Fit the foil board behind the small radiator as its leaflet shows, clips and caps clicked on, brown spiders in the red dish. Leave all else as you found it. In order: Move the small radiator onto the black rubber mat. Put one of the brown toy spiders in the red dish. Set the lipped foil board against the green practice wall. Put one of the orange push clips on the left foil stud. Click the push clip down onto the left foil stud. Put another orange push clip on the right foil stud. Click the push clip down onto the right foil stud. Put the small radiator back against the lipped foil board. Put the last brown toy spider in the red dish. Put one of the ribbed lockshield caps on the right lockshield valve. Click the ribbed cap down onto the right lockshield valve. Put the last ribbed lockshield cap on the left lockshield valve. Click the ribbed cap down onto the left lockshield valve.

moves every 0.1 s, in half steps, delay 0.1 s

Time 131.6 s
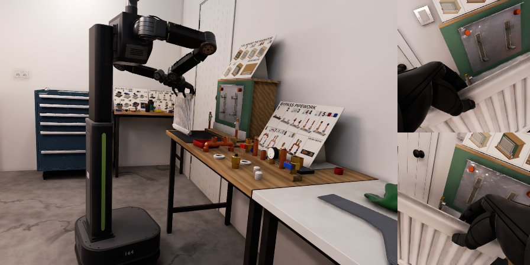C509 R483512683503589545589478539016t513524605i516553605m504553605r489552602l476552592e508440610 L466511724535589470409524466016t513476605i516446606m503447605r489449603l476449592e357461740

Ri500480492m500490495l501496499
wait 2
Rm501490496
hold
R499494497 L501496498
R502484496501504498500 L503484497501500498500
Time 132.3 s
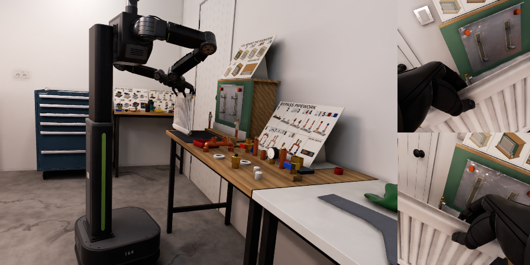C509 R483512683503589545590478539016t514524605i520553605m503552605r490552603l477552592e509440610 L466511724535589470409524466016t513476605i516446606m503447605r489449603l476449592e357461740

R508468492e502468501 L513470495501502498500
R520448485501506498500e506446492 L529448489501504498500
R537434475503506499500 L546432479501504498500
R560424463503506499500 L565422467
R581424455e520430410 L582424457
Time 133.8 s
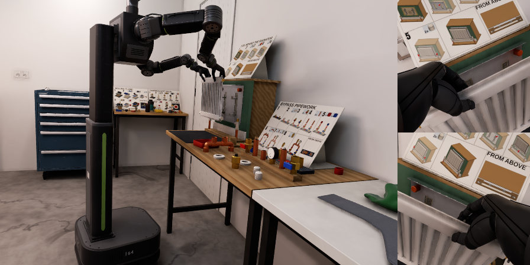C509 R533482664504589545591478535016t513523605i520552605m503552605r490551602l478551591e510421565 L517482705534589469408524469016t512476605i516447606m503447605r490449602l476449592e410467734

R574482500e501494512 L575484504
R553486504e504498517 L551488507
R525490502e504498517 L525490507
Re503500514
hold
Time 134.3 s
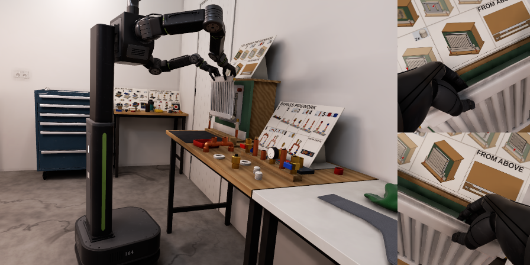C509 R545481665505589545591477535016t513523605i520552605m503552605r490551603l478552592e510420566 L529480706534589469408524469016t512476605i516447606m503448605r490449602l476449592e420464729

L493492501
Ri496480491 L494494499501498498500
L496494500
Rt504537481i499481492
R496492498i503484494r501494498l501497499
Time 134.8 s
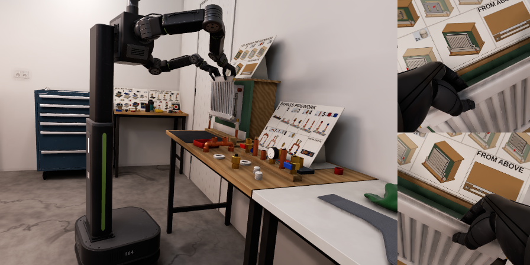C509 R545481665505589545591477535016t512523605i514552605m503552605r489551603l477552592e510420566 L529481706535589469408525469016t512476605i516447606m503447605r490449602l476449592e420465729

R500492500 L498492504500498500500
R507494503i501482493 L506494507
R516498507499500502500 L517498512499498502500
R526502511498500504500 L524502515500498504500
R526510511498502505500 L524508515500498504500
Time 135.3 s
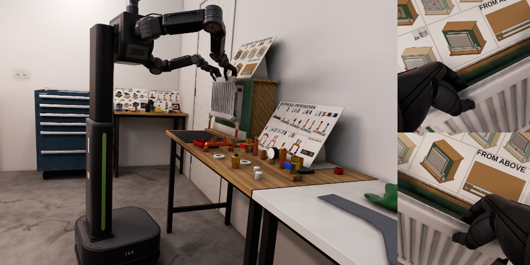C509 R548482666503589545591478536016t513523605i515552605m503552605r490551603l478552592e511420568 L532482707533589469408523468016t512476605i516447606m503447605r490449602l476449592e422464728

R520514509498502504500l500498499e506502531 L519512512500498504500
R509518504e506508527 L508518508499498502500
R502518501e505510519 L498518504
R495518498 L493516501
R495516498 L493516501
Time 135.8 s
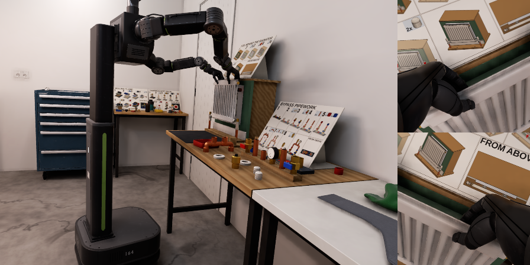C509 R551487668502590544591480536016t513523605i515552605m503552605r490551603l477552591e512422572 L536486709532589468408521468016t512476605i516447606m503447605r490449602l476449592e425464725

R495512496 L493514501
R495508496 L494510499
R495504496
Rl499498500 Lt504462481i501519492l502504499
hold
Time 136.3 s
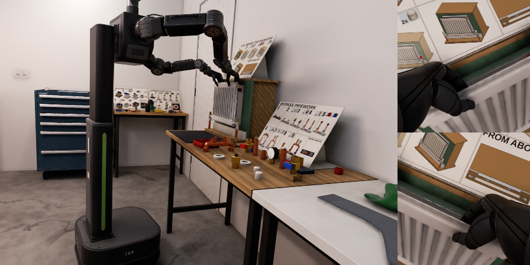C509 R551490668502590545591480536016t513523605i515552605m503552605r490551603l477552591e512424572 L536489709532589468408522468016t513476605i517447606m503447605r490449602l477449592e425465725

hold
Rt504537482l500497499 L494494499
hold
R494500499t502526491i502488496m500494498r500496499l500498500 L492498499500500500500t501474490i497513496m500505498r500505498l500503499
R488500497t500506498i501497499m500499499r500499500l500499500 L488498497t500493498i499503499m500501499r500501500l500501500
R485498495t500499500i499501500m500501500r500501500l500501500 L486498496t500501500i501499500m500499500r500499500l500499500
Rt500499500i499501500m500501500r500501500l500502500 L486498496t500502500i501499500m500499500r500499500l500499500
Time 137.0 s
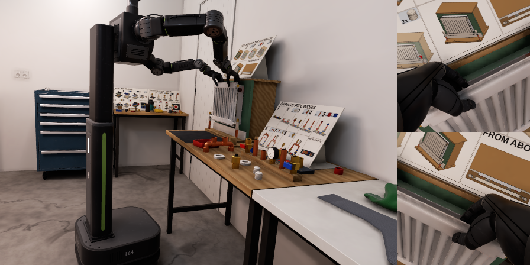C509 R551490668503590544591480536019t513523605i515555606m503553606r489553603l476553592e512424572 L535489709532589468408522468019t513477605i519444606m503446606r490447603l477447593e424465725

Rt500498500i499501500m500501500r500501499l500502500 L486496496t500502500i501499500m500499500r500499499l500498500
R488496497t500497499i500501499m500501499r501501499l500502500 Lt500503500i500499500m500499500r500498499l500498500
R490494498t500496500i500502499m500503499r501504499l500503500 L490494498t500505500i500498499m500496499r500496499l500497499
R490486498t500499500i501502499r500504499l500504500 L490488498t500502500i499499499l501497499
R492478499t500501500i502501500l500504499 L492480499t500500499i498501499l500496499
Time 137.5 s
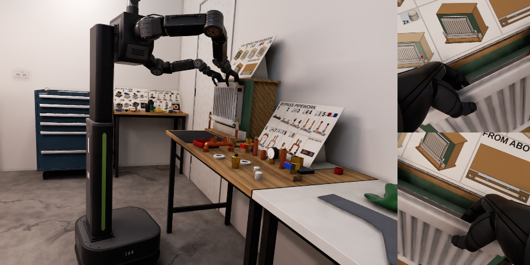C509 R550489667502590544591480535028t512519604i515560605m503559606r490559602l477559592e512424571 L534489709532589468408522468028t513481605i520440606m503441605r489442602l477442592e424466725

R492466499m501500499r500500499 L492470499t500498500i498502499l500496499
R489456495i502498500m501499499r500499500l501500500 L490456498i498504499m500501500r500501500l499498500
R472444483t500501500i503498500m501498499r500498500l500499500e491464481 L477438498i498504499r500502500l499500500
R451444468i501498500m500498500e486478452 L456426500i499502500m500502500l500502500
R426464446i500498500e482500431 L421432505m500502500r500501500l500502500e449482546
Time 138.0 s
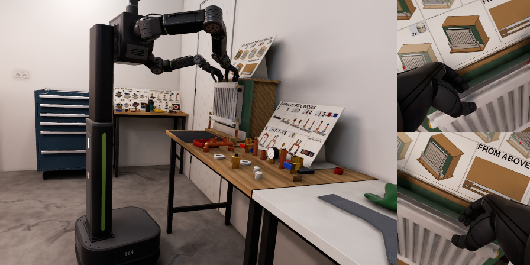C509 R547480665503589545591480535025t513521604i518559605m504558605r490558602l477560591e510419567 L531479708532589469408522468025t513479605i517443605m503441605r489442602l477439591e423462728

R406492430499498502500e477518418 L392446507i501500500m500502500e423490556
R397518420497494503500e472526414 L374456508
R396538419493490506500e470528419 L367462509
R401554422490484509500e467542420 L365462513
R407568424488478512500 L366464518497502501500
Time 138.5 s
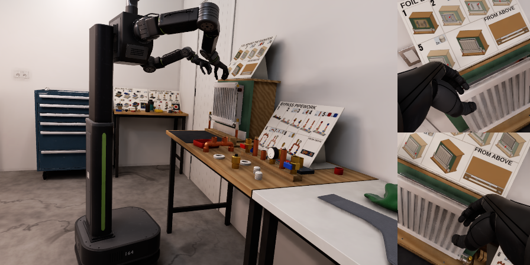C509 R527483650499591542590483539024t513521604i518557605m504558605r490558602l477560591e505424550 L508469710533589469408522467024t513479605i518443605m503443605r489443602l477441591e404461740

R414580427485474515500 L367464525496502500500
R418586427485470515500e466542444 L368466532494502499500
R422588429482470516500e463538449 L369466539495502498500
R430580436485472515500e468536460 L371466546493502497500
R451554457489480510500 L374466549493502497500
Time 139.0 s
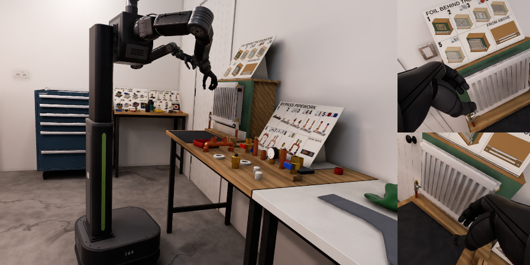C509 R511500635483594530582497557024t513521604i518557605m504558605r490558602l477560591e497433537 L481462717535587466409523467024t513479605i518443605m503443605r489443602l477441591e376454746

R473528477 L375466552491500496500
L376466555491500496500
L387470549491500496500
L422476534
hold
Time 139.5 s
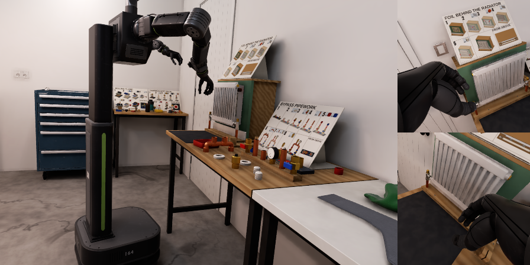C509 R507504632479594527579500561024t513521604i518557605m504558605r490558602l477560591e496434535 L458456727537584461409524466024t513479605i518443605m503443605r489443602l477441591e346434742

hold
hold
hold
hold
hold
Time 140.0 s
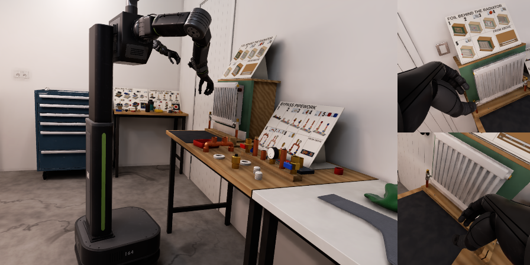C509 R507504632479594527579500561024t513521604i518557605m504558605r490558602l477560591e496434535 L457455728537584460409524466024t513479605i518443605m503443605r489443602l477441591e344432741

R496498498 L495498498
R496498498 L494498499
hold
hold
hold
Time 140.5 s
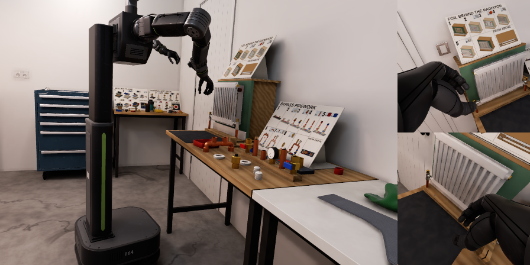C509 R507504632479594527579500561024t513521604i518557605m504558605r490558602l477560591e496434535 L456455728537584461409524466024t513479605i518443605m503443605r489443602l477441591e343431741

R496500498
B499502503
B497505510
B494509520
L493500501 B491514530
B488519539
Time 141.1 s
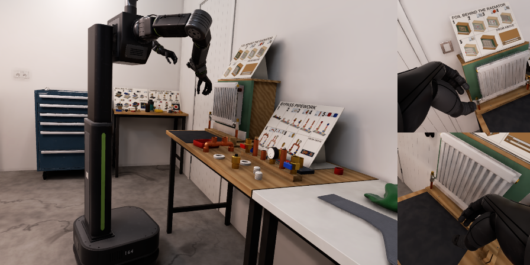C509 R503504639477594526576500566024t513521604i518557605m504558605r490558602l477560591e496434543 L447455732539584463411524461024t513479605i518443605m503443605r489443602l477441591e333431740

B485523547
B483527555
B480530562
B478533568
B476535574
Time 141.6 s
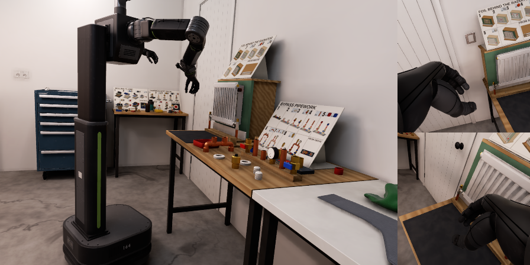C509 R480504668473594521560500580024t513521604i518557605m504558605r490558602l477560591e494434572 L405455747546584471421524443024t513479605i518443605m503443605r489443602l477441591e293431731

B475537578
B474538581
B473539583
B472539584
B472539583
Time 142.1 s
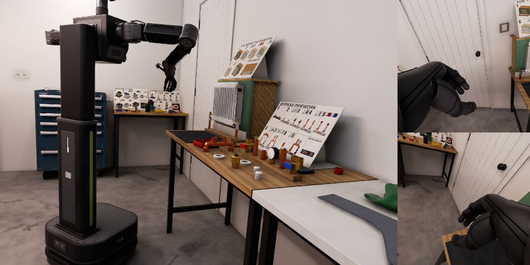C509 R438504699468594511534500594024t513521604i518557605m504558605r490558602l477560591e480434611 L343455753552584486441524423024t513479605i518443605m503443605r489443602l477441591e241431704

B473538582
B475537579
B476535575
B477533570
B479531564
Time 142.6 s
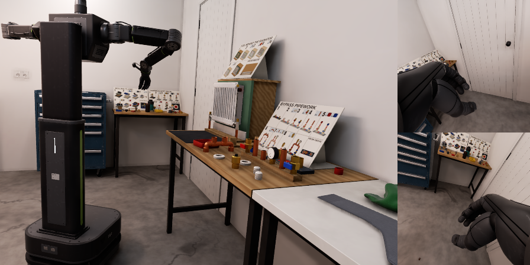C509 R391504715466594502506500600024t513521604i518557605m504558605r490558602l477560591e456434643 L285455741554584502466524409024t513479605i518443605m503443605r489443602l477441591e202431665

B482528557
B485524550
R504500500 B487520542
B490515532
B493511523
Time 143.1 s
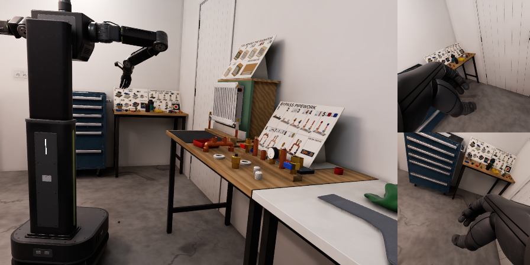C509 R361504719466594496489500599024t513521604i518557605m504558605r490558602l477560591e438434659 L252455725553584511482524405024t513479605i518443605m503443605r489443602l477441591e183431637

B496506513
hold
hold
hold
hold
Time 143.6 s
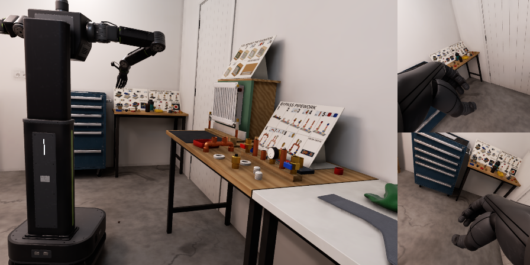C509 R358504719466594495487500599024t513521604i518557605m504558605r490558602l477560591e435434661 L249455723553584512484524404024t513479605i518443605m503443605r489443602l477441591e181431633

hold
hold
hold
R501504498 L501504498
R501512498e499512502 L501510498e499514502
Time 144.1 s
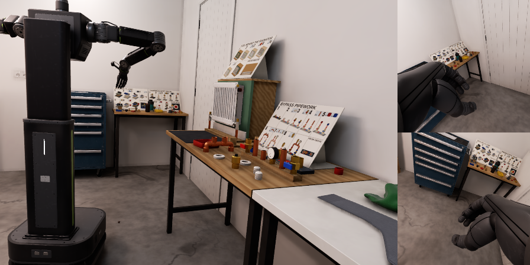C509 R358504719466594495487500599024t513521604i518557605m504558605r490558602l477560591e435434661 L249455723553584512484524404024t513479605i518443605m503443605r489443602l477441591e181431633

R501520498e499522502 L501520498e499524502
R501528498e500530500 L501528498e499534502
R501534498e500538500 L501534498e499540502
R501542498e499544502 L501542498e499546502
R501552498e498550504 L500552496e500550500
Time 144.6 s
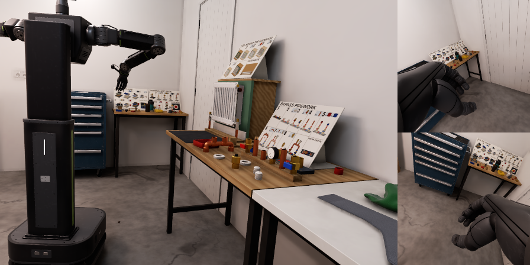C509 R358510719466594495487500599024t513521604i518557605m504558605r490558602l477560591e435440661 L249462723553584512484524404024t513479605i518443605m503443605r489443602l477441591e181437633

R501558498e498556504 L500558496e500554500
R499566497e498560505 L500566496e500558500
R499564497e498560504 L501564498e499560502
R499558497e499556502 L501558498e501558503
R501552498e500554500 L501552498e501556503
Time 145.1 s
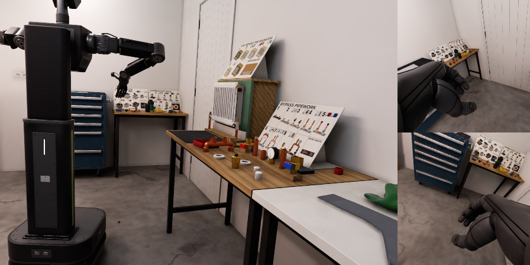C509 R358523719466594495487500599024t513521604i518557605m504558605r490558602l477560591e435452662 L249474723553584512484524404024t513479605i518443605m503443605r489443602l477441591e181449632

R501550498e500552500 L501552498e499556502
R501552498e500554500 L501552498e499556502
R501554498e499554502 L501554498e499554502
R501550498e499550502 L499548497e500552500
R501550498e499550502 L499550497e500554500
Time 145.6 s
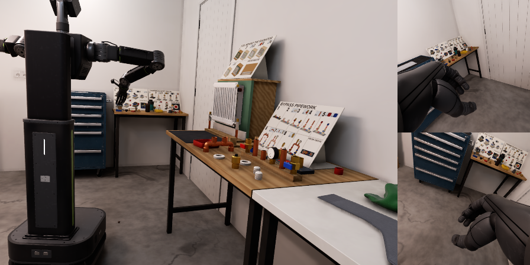C509 R358534719466594495487500599024t513521604i518557605m504558605r490558602l477560591e435463661 L249486723553584512484524404024t513479605i518443605m503443605r489443602l477441591e181460633

R501552498e499554502 L500552496e500556500
R501556498e499558502 L502556496e499558502
R501556498e499556502 L501556498e499558502
R501554498e499554502 L501554498e501556503
R501552498e500554500 L501552498e499556502
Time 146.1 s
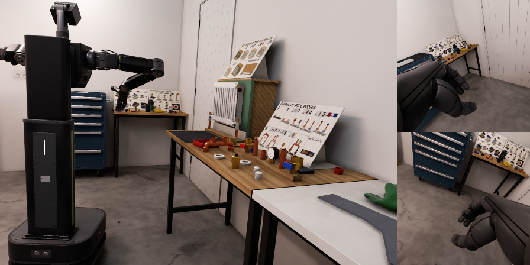C509 R358546719466594495487500599024t513521604i518557605m504558605r490558602l477560591e435475662 L249497723553584512484524404024t513479605i518443605m503443605r489443602l477441591e181471632

R499550497e500554500 L501550498e499556502
R499550497e500554500 L501550498e499556502
R501550498e499552502 L501550498e499554502
R501550498e499550502 L499550497e500552500
R501550498e499552502 L499550497e500552500
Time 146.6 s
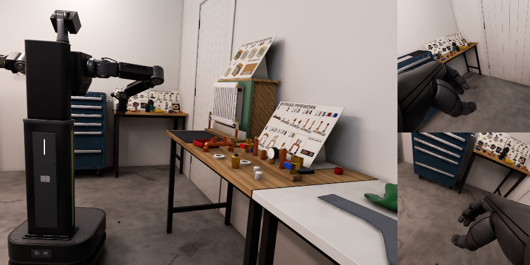C509 R358556719466594495487500599024t513521604i518557605m504558605r490558602l477560591e435485661 L249508723553584512484524404024t513479605i518443605m503443605r489443602l477441591e181482633

R501550498e499552502 L499550497e500554500
R501554498e499554502 L501554498e499556502
R501554498e499554502 L501554498e499556502
R501552498e499554502 L501552498e499556502
R501552498e499554502 L501552498e500556500
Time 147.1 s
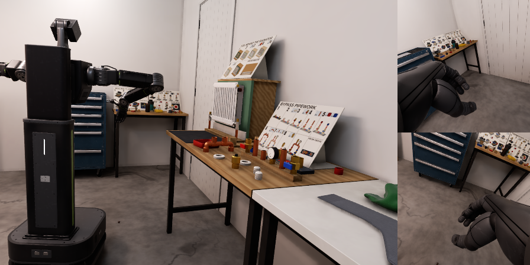C509 R358568719466594495487500599024t513521604i518557605m504558605r490558602l477560591e435496661 L249519723553584512484524404024t513479605i518443605m503443605r489443602l477441591e181493632

R501552498e500554500 L501550498e500556500
R499552497e499554502 L501552498e500554500
R499550497e499552502 L501550498e500552500
R500550500e499550502 L501550498e500552500
R501550498e499552502 L499550497e500552500
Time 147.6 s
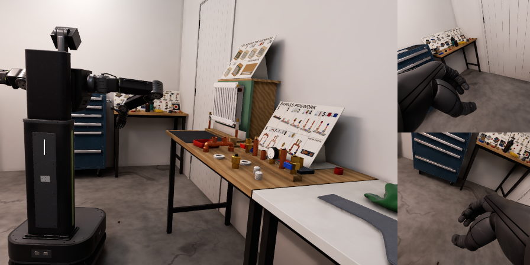C509 R358578719466594495487500599024t513521604i518557605m504558605r490558602l477560591e435507661 L249530723553584512484524404024t513479605i518443605m503443605r489443602l477441591e181504633

R501552498e500552500 L499550497e500554500
R501552498e500554500 L501552498e500556500
R501552498e499554502 L501552498e499556502
R500552500e499554502 L501552498e499556502
R500554500e499554502 L501554498e500554500
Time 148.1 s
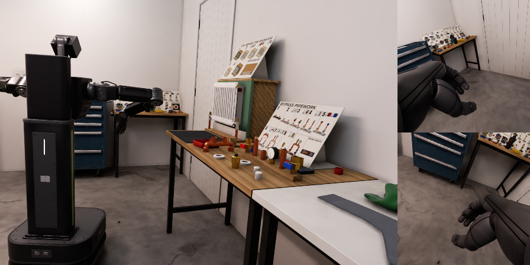C509 R358589719466594495487500599024t513521604i518557605m504558605r490558602l477560591e435518661 L249540723553584512484524404024t513479605i518443605m503443605r489443602l477441591e181515633

R501550498e499552502 L501550498e500552500
R501548498e500550500 L501548498e500552500
R501546498e500550500 L501546498e500552500
R499544497e500550500 L499544497e500552500
R499538497e501546498 L499538497e499552502
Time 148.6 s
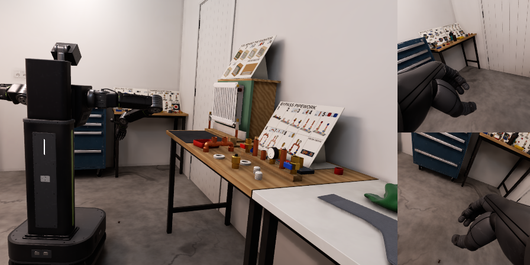C509 R358600719466594495487500599024t513521604i518557605m504558605r490558602l477560591e435529661 L249551723553584512484524404024t513479605i518443605m503443605r489443602l477441591e181525633

R501530498e501538498 L499530497e499542502
R501520498e501526498 L501520498e499530502
R501512498 L501512498e499516502
hold
L501502498
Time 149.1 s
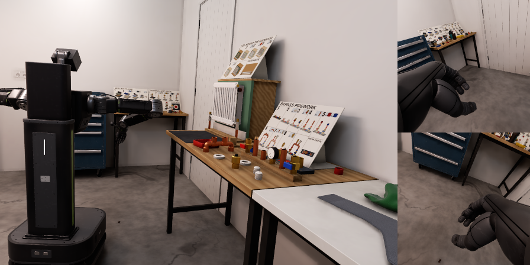C509 R358604719466594495487500599024t513521604i518557605m504558605r490558602l477560591e435534661 L249555723553584512484524404024t513479605i518443605m503443605r489443602l477441591e181531633

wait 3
R500504500 L501504498
R500512500e499512502 L501512498e500512500
R500520500e499522502 L501520498e500522500
R501530498e500532500 L501530498e500534500
R501538498e500540500 L501538498e500542500
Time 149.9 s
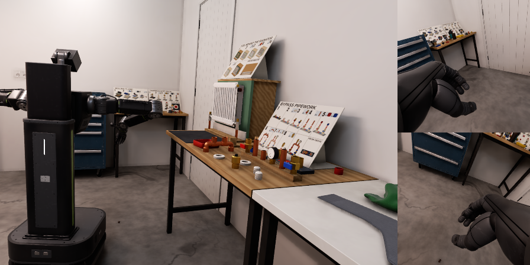C509 R358606719466594495487500599024t513521604i518557605m504558605r490558602l477560591e435537661 L249557723553584512484524404024t513479605i518443605m503443605r489443602l477441591e181534633

R499548497e499548502 L499548497e500548500
R499556497e498554504 L499556497e500554500
R501564498e498560505 L499564497e500558500
R501566498e498562504 L501566498e500560500
R501564498e498560504 L501564498e499560502
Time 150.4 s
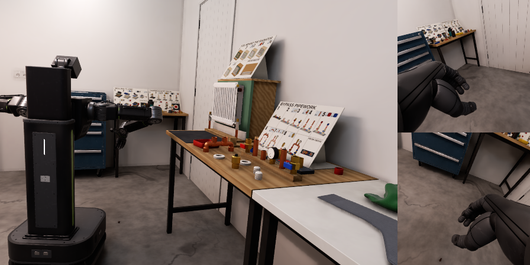C509 R358617719466594496487500599024t513521604i518557605m504558605r490558602l477560591e435548661 L249569723553584512484524404024t513479605i518443605m503443605r489443602l477441591e181545632

R500558500e499558502 L501558498e499558502
R500556500e499556502 L501554498e499558502
R500554500e500556500 L501554498e499558502
R501556498e500556500 L501554498e499558502
R501556498e500558500 L500556500e499558502
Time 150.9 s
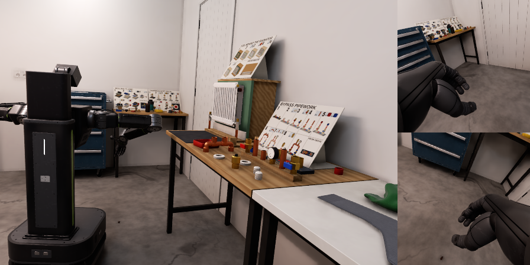C509 R358630719466594495487500599024t513521604i518557605m504558605r490558602l477560591e435560662 L249581723553584512484524404024t513479605i518443605m503443605r489443602l477441591e181557632

R501554498e500556500 L500554500e499556502
R500552500e500554500 L500552500e500554500
R500550500e499550502 L501550498e500552500
R501550498e499550502 L499550497e500552500
R501554498e499552502 L499554497e500554500
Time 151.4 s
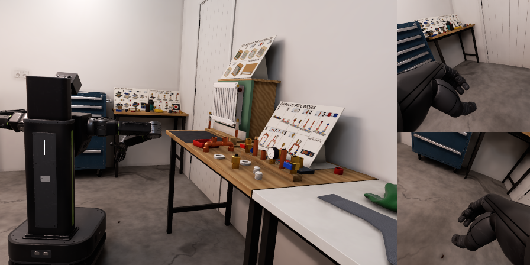C509 R358641719466594495487500599024t513521604i518557605m504558605r490558602l477560591e435571662 L249592723553584512484524404024t513479605i518443605m503443605r489443602l477441591e181568633

R501554498e500556500 L501554498e500556500
R500552500e500556500 L501552498e499556502
R500554500e500556500 L501554498e499556502
R500552500e500554500 L501552498e500556500
R499554497e499554502 L501554498e500556500
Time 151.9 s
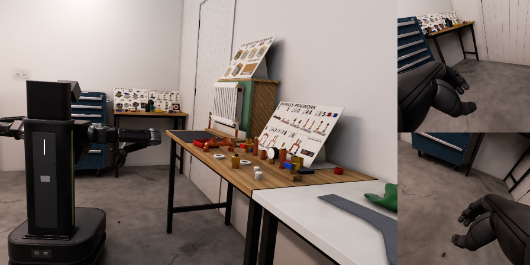C509 R358652719466594495487500599024t513521604i518557605m504558605r490558602l477560591e435582662 L249603723553584512484524404024t513479605i518443605m503443605r489443602l477441591e181579632

R499552497e500554500 L500552500e499556502
R501554498e499554502 L500554500e500554500
R500550500e500552500 L500550500e500552500
R500548500e500550500 L501548498e500550500
R500548500e499550502 L501548498e500550500
